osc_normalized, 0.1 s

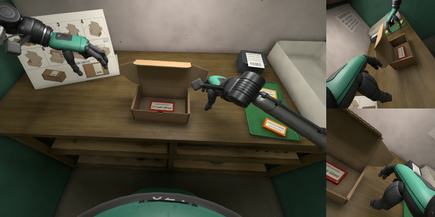R 461 -137 119, 10 10 -99, 99 -5 10, 68, tips 15 5 125, 24 88 125, 7 88 125, -10 40 66, -21 39 60. L 509 282 202, 7 -17 -98, -30 94 -18, 80, tips 15 1 125, 24 -94 126, 6 -94 126, -10 -40 66, -21 -39 59. Base. Head 3 50. Camera 108 4 540, 58 4 -82, 6 -100 0

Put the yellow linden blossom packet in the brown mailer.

[0.023, -0.182, 0.006, -0.004, -0.004, -0.023, -0.42, 0.000, 0.000, 0.000, 0.000, 0.000, 0.000, 0.000, 0.000, 0.000, 0.000, 0.000, 0.000, 0.000, 0.000, 0.000, 0.000, 0.000, 0.000, 0.000, 0.000, 0.000, -0.66, 0.000, 0.000, 0.000, 0.000, 0.000, 0.000, 0.000, 0.000, 0.000, 0.000, 0.000, 0.000, 0.000, 0.000, 0.000, 0.000, 0.000, 0.000, 0.000, 0.000]
